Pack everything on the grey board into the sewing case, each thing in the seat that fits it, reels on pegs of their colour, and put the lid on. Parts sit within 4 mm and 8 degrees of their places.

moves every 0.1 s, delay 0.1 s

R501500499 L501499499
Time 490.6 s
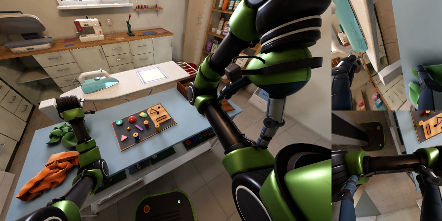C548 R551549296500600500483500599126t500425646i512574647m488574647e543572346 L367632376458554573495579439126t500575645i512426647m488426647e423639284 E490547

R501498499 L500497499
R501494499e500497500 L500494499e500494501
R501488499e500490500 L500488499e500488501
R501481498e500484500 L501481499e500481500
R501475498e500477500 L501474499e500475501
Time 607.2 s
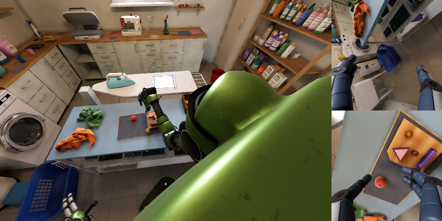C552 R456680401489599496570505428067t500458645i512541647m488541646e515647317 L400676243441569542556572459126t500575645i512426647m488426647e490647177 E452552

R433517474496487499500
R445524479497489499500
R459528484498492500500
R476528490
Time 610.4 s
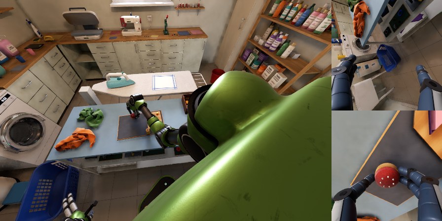C552 R436692393491599490580501441050t500466645i512533646m488534646e505644319 L400676243441569542556572459126t500575645i512426647m488426647e490647177 E452552

R561459514
R567469516499498501500
R572479517499498501500
R574486518499498501500
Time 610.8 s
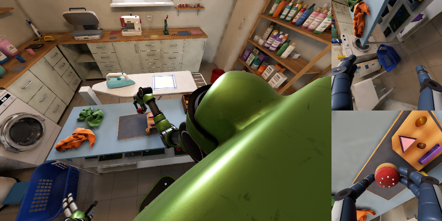C552 R453680398490599489581502442050t500466645i512533646m488534646e512645319 L400676243441569542556572459126t500575645i512426647m488426647e490647177 E452552

R575491518500498501500
R576495517500498501500
R576498517500498501500
R576499518500498501500
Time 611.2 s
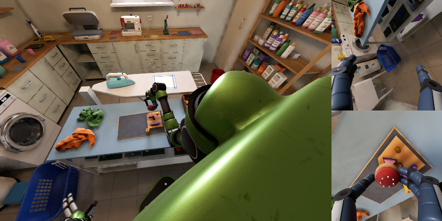C552 R476677403489599488582503443050t500466645i512533646m488534646e520647320 L400675243441569542556572459126t500575645i512426647m488426647e490647177 E452552

R576499518500498501500
R576499518500498501500
R576499518499498501500
R576499517499498501500
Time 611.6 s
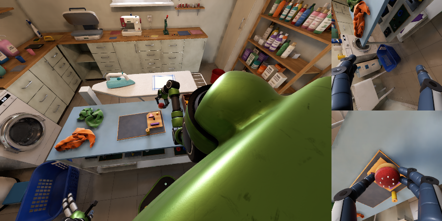C552 R498677409487598488584504445050t500466645i512533646m488534646e527646323 L400675243441569542556572459126t500575645i512426647m488426647e490647177 E452552

R576499518500498501500
R576499517500498501500
R575499517500498501500
R575498517500498501500
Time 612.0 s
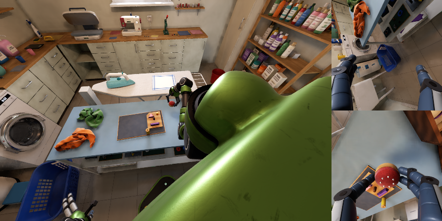C552 R521677415486598487585505447050t500466645i512533646m488534646e535644328 L400675243441569542556572459126t500575645i512426647m488426647e490647177 E452552

R575499517500498501500
R575500517500498501500
R575506517500498501500
R572513516500498501500
